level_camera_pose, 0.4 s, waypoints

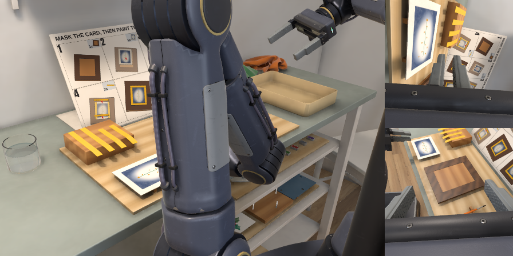R 253 241 964, -81 53 -27, -38 -11 92, 110. L -29 403 675, -70 33 63, -31 -94 15, 12. Base. Camera 506, 1 45 89, 100 -3 0
R563560491419553473462489592110 L493601419430533563469406515012 B500500500

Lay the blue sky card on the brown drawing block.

R564556496413541474471500596110 L495604415433521571485402515012 B500500499
